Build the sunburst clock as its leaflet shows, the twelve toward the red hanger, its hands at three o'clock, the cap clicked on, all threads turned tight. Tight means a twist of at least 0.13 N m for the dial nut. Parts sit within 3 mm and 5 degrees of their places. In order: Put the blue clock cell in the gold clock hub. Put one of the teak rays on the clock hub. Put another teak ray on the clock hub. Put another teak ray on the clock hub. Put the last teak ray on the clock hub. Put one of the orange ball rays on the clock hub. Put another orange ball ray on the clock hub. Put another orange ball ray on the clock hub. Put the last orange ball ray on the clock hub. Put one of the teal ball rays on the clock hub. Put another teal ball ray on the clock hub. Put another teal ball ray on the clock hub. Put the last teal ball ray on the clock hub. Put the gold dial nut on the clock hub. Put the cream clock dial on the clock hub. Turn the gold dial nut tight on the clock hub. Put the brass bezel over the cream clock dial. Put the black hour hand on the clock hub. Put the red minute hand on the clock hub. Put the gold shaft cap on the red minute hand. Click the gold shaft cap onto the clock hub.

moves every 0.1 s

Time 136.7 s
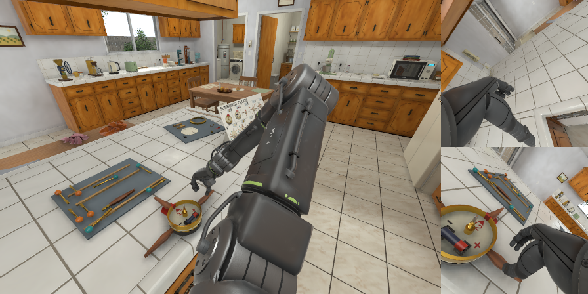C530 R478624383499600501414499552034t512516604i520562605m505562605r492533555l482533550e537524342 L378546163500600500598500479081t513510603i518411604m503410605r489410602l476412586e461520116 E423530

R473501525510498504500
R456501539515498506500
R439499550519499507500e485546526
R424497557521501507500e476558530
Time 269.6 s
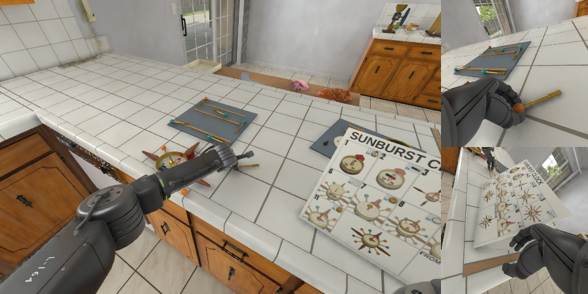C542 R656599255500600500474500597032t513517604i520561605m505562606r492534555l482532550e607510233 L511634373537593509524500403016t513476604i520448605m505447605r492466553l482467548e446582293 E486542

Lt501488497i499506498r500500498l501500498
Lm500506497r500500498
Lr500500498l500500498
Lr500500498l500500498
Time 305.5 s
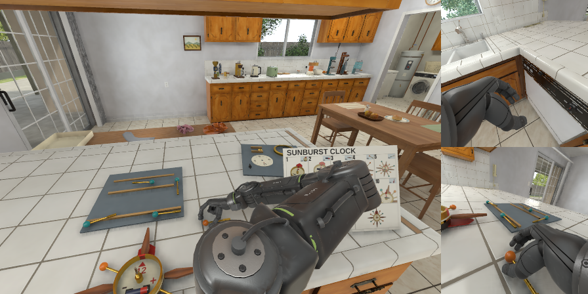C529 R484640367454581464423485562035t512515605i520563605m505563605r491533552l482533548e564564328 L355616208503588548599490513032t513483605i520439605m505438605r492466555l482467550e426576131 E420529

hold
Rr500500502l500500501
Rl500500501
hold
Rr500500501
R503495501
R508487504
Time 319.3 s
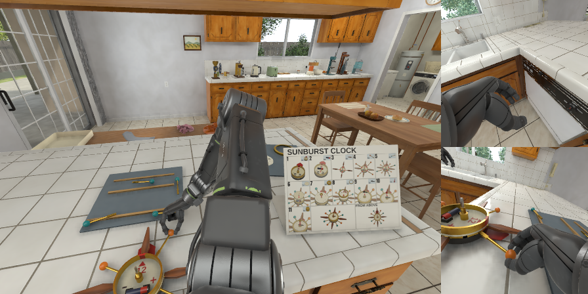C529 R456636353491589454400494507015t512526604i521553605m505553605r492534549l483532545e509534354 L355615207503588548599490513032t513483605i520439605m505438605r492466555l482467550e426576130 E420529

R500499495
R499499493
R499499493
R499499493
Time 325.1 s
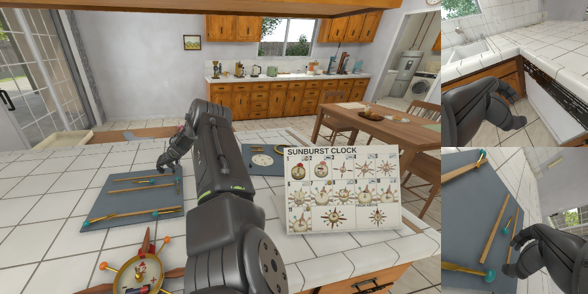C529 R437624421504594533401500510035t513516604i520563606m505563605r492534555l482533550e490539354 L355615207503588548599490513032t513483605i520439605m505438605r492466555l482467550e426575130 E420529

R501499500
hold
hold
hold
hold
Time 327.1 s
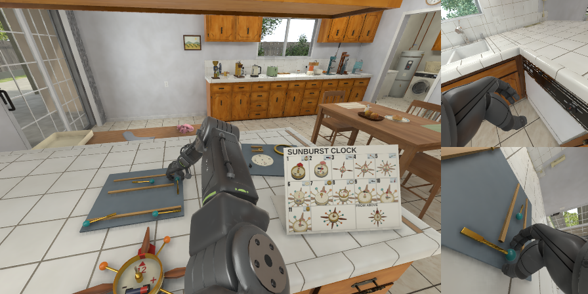C529 R445638425503594534400500509035t513516604i520563606m505563605r492534555l482533550e495552357 L355615207503588548599490513032t513483605i520439605m505438605r492466555l482467550e426575130 E420529

hold
R501497498
hold
R501498498
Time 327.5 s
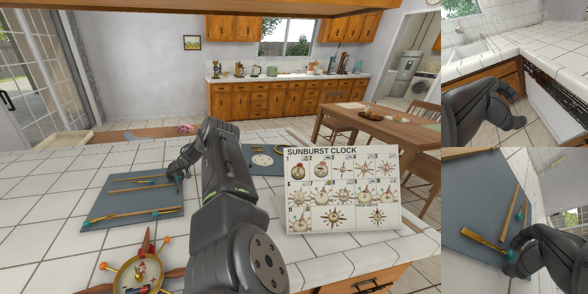C529 R445637425503594534400500509035t513516604i520563606m505563605r492534555l482533550e495551357 L355615207503588548599490513032t513483605i520439605m505438605r492466555l482467550e426575130 E420529

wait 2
Rt500505500i500494500m500495500
hold
Rt500505500m500495500
Rt500504500i500494500m500495500
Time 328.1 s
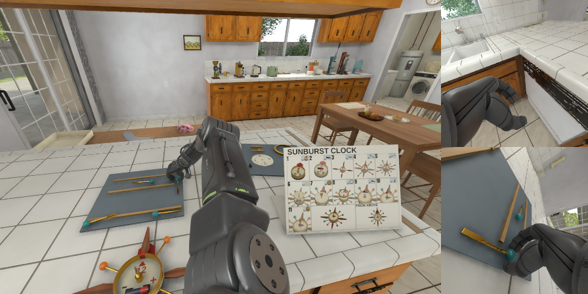C529 R445637425503594534400500509026t513520604i520558606m505558605r492534555l482533550e495551357 L355615207503588548599490513032t513483605i520439605m505438605r492466555l482467550e426575130 E420529

Rt500504500i500494500m500495500
Rt500504500i500494500m500495500
Rt500504500i500494500m500495500
Rt500499500i500499500m500495500
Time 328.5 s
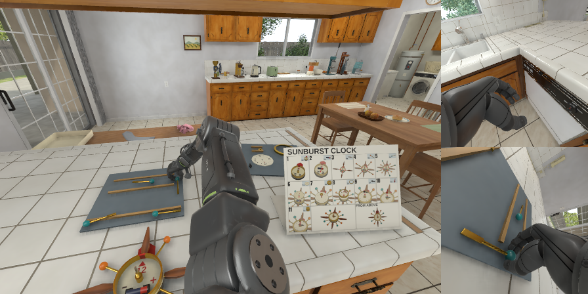C529 R445637425503594534400500509018t513523605i520553606m505553606r492534555l482533550e495551357 L355615207503588548599490513032t513483605i520439605m505438605r492466555l482467550e426575130 E420529

Rt500505499i500497499m500498499
Rt501512497i499494498m500496498r500500498l500500498
Rt501518495i499492497m499495497l501500498
Rt501514496i499494498m499495498r500500497
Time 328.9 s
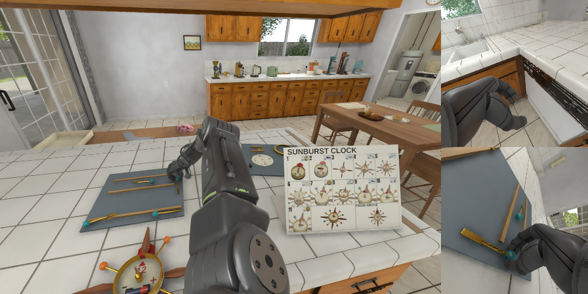C529 R445637425503594534400500509016t513524605i520552606m505552605r492534554l482533549e495551357 L355615207503588548599490513032t513483605i520439605m505438605r492466555l482467550e426575130 E420529

Rt501514496i499492498m499494498l501500498
Rr500500498
Rm500493497r500500498l500500498
Rt501514496i498492497r499500498l500500498
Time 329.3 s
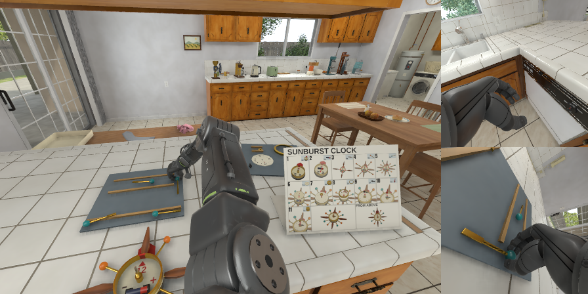C529 R445637425503594534400500509015t513524604i520551606m505552605r492534552l483533547e495551357 L355615207503588548599490513032t513483605i520439605m505438605r492466555l482467550e426575130 E420529

Rt502515496r499500498
Rt502515495i498491497r500500498l500500498
Rl501499500
hold
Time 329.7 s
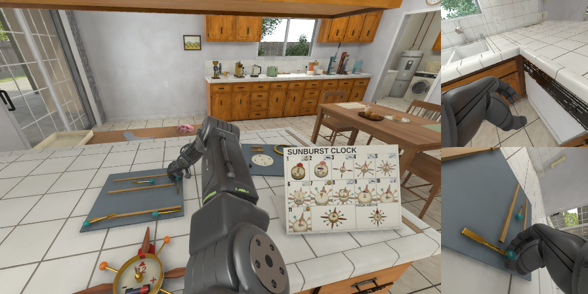C529 R445637425503594534400500509015t513524604i520551606m505552605r492533549l482533545e495551357 L355615207503588548599490513032t513483605i520439605m505438605r492466555l482467550e426575130 E420529

Rr500501499
hold
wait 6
R501486498
R500473497500499500500
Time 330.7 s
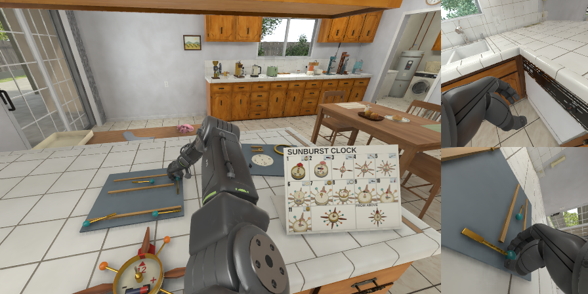C529 R445637425503594534400500509015t513524604i520551606m505552605r492534549l483532545e495551357 L355615207503588548599490513032t513483605i520439605m505438605r492466555l482467550e426575130 E420529

R498463487500495500500
R496460474500489499500
R493461455500481498500
R490464440499474497500
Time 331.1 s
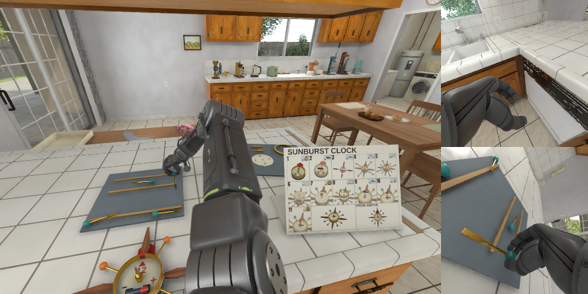C529 R443625418500594535400500499015t513524604i520551606m505552605r492534549l483532545e498538355 L355615207503588548599490513032t513483605i520439605m505438605r492466555l482467550e426575130 E420529

R487470429499469497500
R486476423499466497500e504461484
R484482420500465497500
R484488418500465497500
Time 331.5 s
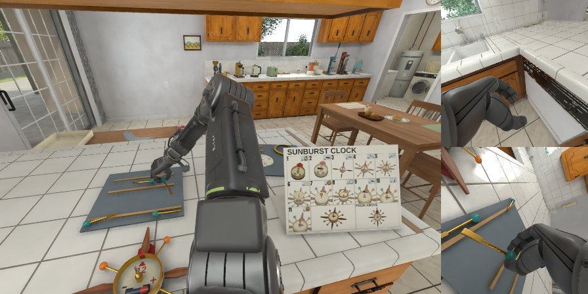C529 R438617395491594533407504464015t513524604i520551606m505552605r492534549l483532545e501525350 L355615207503588548599490513032t513483605i520439605m505438605r492466555l482467550e426576130 E420529

R483493418500465497500
R483496417500464497500
R482498417500464497500
R482499417500465497500
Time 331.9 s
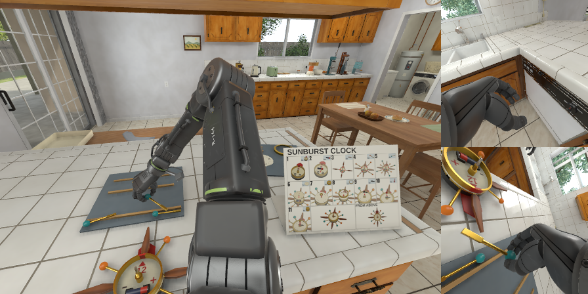C529 R432615369482594529427507432015t513524604i520551606m505552605r492534549l483532545e499518346 L355615207503588548599490513032t513483605i520439605m505438605r492466555l482467550e426576130 E420529

R482500417501465497500
R483500417501465497500
R483500417501465498500
R483500417501465498500
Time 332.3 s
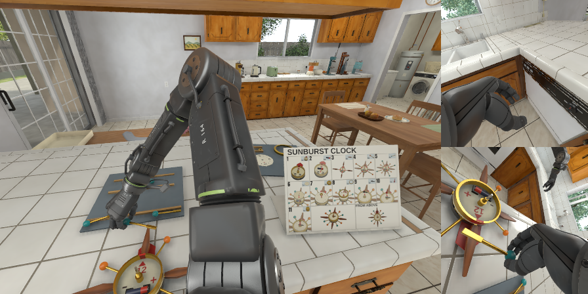C529 R426615342475594523459511410015t513524604i520551606m505552605r492534549l483532545e491515343 L355615207503588548599490513032t513483605i520439605m505438605r492466555l482467550e426576131 E420529

R483502418501464499500
R483505418501464499500e458504489
R483511418502464499500e456514493
R483515420502465499500e454522495
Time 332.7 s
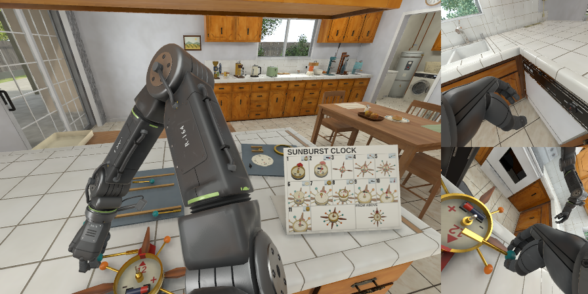C529 R420617316470594515497514401015t513524604i520551606m505552605r492534549l483532545e478514339 L355615208503588548599490513032t513483605i520439605m505438605r492466555l482467550e426575131 E420529

R484519424502465500500e450528493
R485523430501466500500e449532492
R490529444500473501500e456536494
R496534461500482501500e465537498
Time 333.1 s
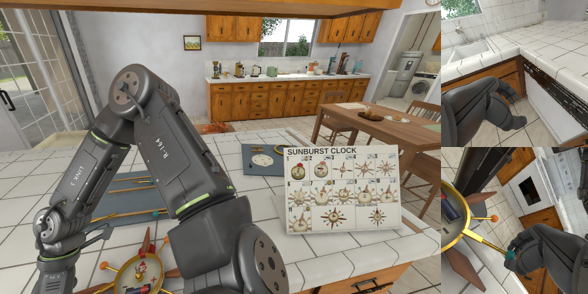C529 R415624293467594506533517407015t513524604i520551606m505552605r492534549l483532545e462523335 L356615208503588548599490513032t513483605i520439605m505438605r492466555l482467550e427575131 E420529

R502535480e477533502
R505532493
R506522499
R504512500
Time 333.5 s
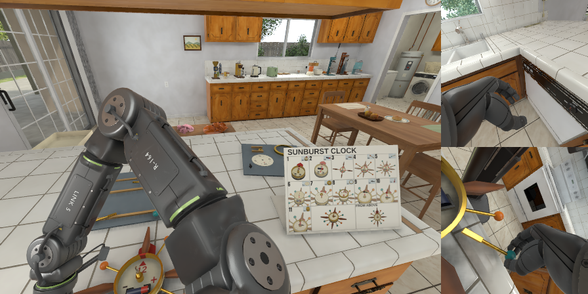C529 R415634288466594503540517410015t513524604i520551606m505552605r492534549l483532545e456531336 L356615208503588548599490513032t513483605i520439605m505438605r492466555l482467550e427575131 E420529

hold
hold
hold
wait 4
R501500501
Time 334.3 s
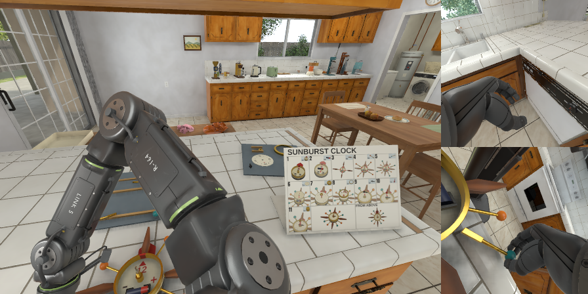C529 R416636288466594503540517410015t513524604i520551606m505552605r492534549l483532545e456533336 L356615208503588548599490513032t513483605i520439605m505438605r492466555l482467550e427575131 E420529

hold
hold
R501500501
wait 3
R502499502500499500500
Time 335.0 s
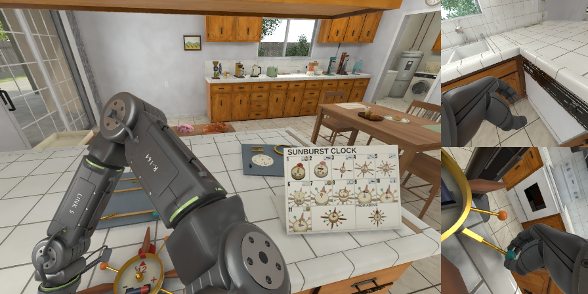C529 R416636289466594503540517410015t513524604i520551606m505552605r492534549l483532545e456533336 L356615208503588548599490513032t513483605i520439605m505438605r492466555l482467550e427575131 E420529

R503499503
hold
R502499502
hold
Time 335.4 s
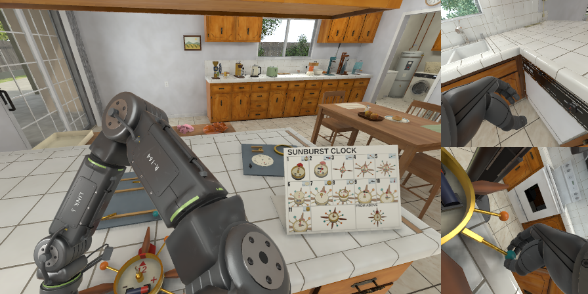C529 R416636290466594502541517410015t513524604i520551606m505552605r492534549l483532545e457533337 L356615208503588548599490513032t513483605i520439605m505438605r492466555l482467550e427575131 E420529

hold
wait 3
R502500501
R504500502
R505500502
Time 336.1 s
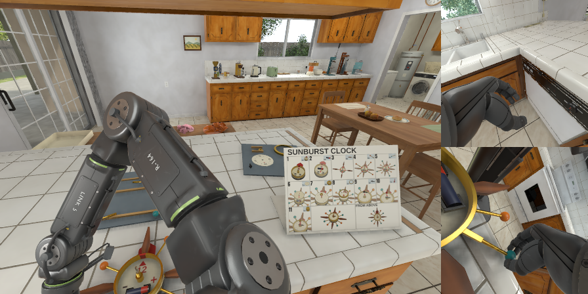C529 R416636290466594502541517410015t513524604i520551606m505552605r492534549l483532545e457533337 L356615208503588548599490513032t513483605i520439605m505438605r492466555l482467550e427575131 E420529

R505499502
hold
hold
hold
R500500499
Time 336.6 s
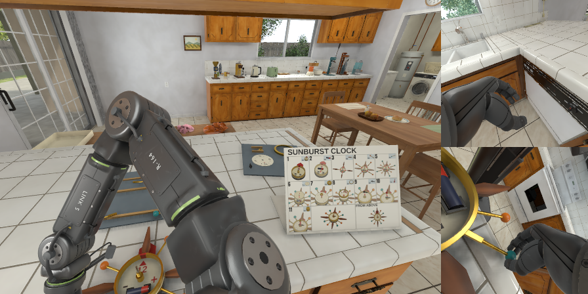C529 R417636291466594502541517410015t512524604i520551606m505552605r492534549l483532545e458533338 L356615208503587548599490513032t513483605i520439605m505438605r492466555l482467550e427575131 E420529

R499500498
R498500498
R499499498
hold
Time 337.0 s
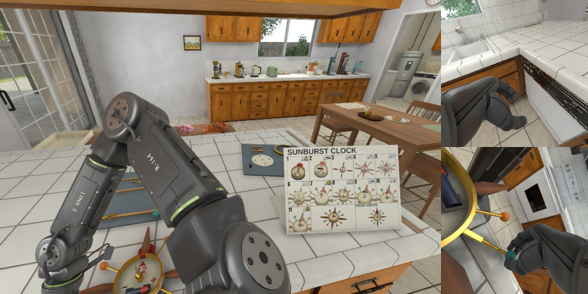C529 R416636290466594502541517410015t513524604i520551606m505552605r492534549l483532545e457533337 L356615207503588548599490513032t513483605i520439605m505438605r492466555l482467550e427575131 E420529

hold
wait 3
R502500501
R503500502500500501500
R504500503
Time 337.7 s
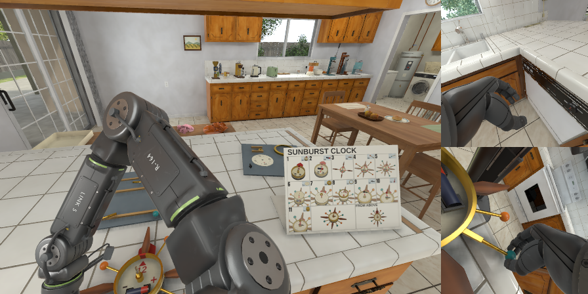C529 R416636290466594502541517410015t513524604i520551606m505552605r492534549l483532545e457533337 L356615208503588548599490513032t513483605i520439605m505438605r492466555l482467550e427575131 E420529

R504499503
R504499502
hold
hold
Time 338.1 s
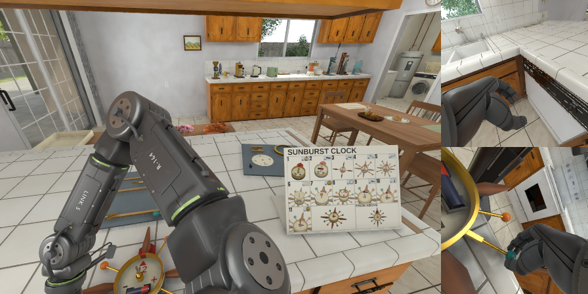C529 R417636291465594502541517410015t512524604i520551606m505552605r492534549l483532545e458533338 L356615208503587548599490513032t513483605i520439605m505438605r492466555l482467550e427575131 E420529

hold
R501500499
R499500497
hold
R499499498
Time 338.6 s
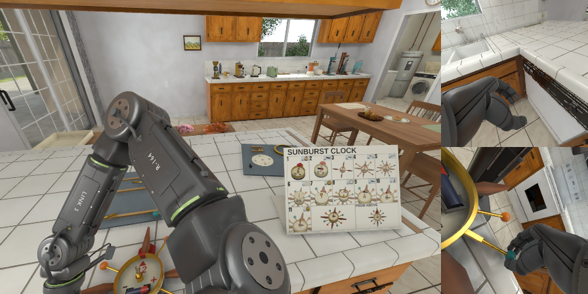C529 R417636290465594502541517410015t513524604i520551606m505552605r492534549l483532545e457533337 L356615207503588548599490513032t513483605i520439605m505438605r492466555l482467550e427575131 E420529

hold
hold
hold
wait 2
R501499500500499499500
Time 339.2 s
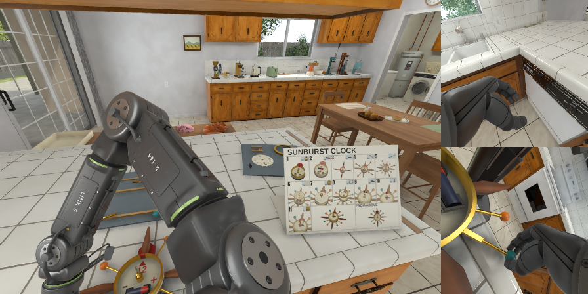C529 R416636290465594502541517410015t513524604i520551606m505552605r492534549l483532545e457533337 L356615208503588548599490513032t513483605i520439605m505438605r492466555l482467550e427575131 E420529

R502499501
R503499502
R504499503
hold
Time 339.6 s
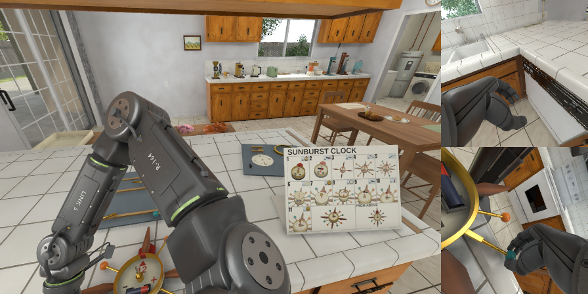C529 R417636291466594502542517411015t513524604i520551606m505552605r492534549l483532545e457533338 L356615208503588548599490513032t513483605i520439605m505438605r492466555l482467550e427575131 E420529

hold
R502499501500500499500
hold
hold
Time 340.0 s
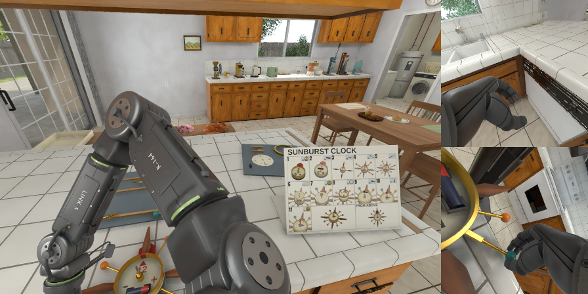C529 R417636291467594502542517411015t512525604i520551606m505552605r492534549l483532545e458533338 L356615208503587548599490513032t513483605i520439605m505438605r492466555l482467550e427575131 E420529

hold
R500500499
R499500497
R498500497
hold
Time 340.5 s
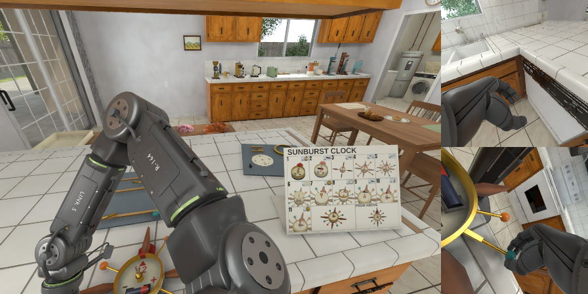C529 R416636290467594502542516411015t513524604i520551606m505552605r492534549l483532545e457533337 L356615207503588548599490513032t513483605i520439605m505438605r492466555l482467550e427575131 E420529

hold
R501499499
hold
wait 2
R502500500501500501500
